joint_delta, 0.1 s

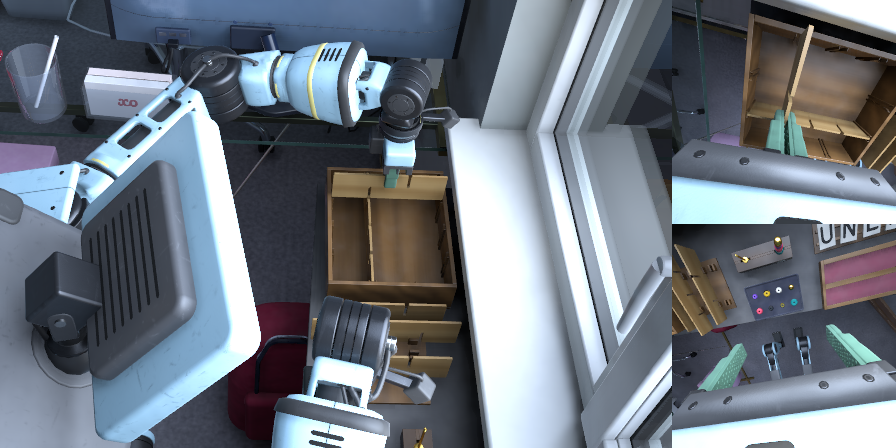R joints 149 17 -70 87 109 -115 78, 495 -63 259, 0 0 -100, 0 -100 0, 110. L joints 144 57 -93 74 95 -102 17, 600 456 118, 0 0 -100, 1 -100 0, 3. Torso joints 195. Base. Camera 422 -515 1228, 6 61 -79, 100 -1 7

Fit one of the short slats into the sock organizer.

L491503501505498508502497
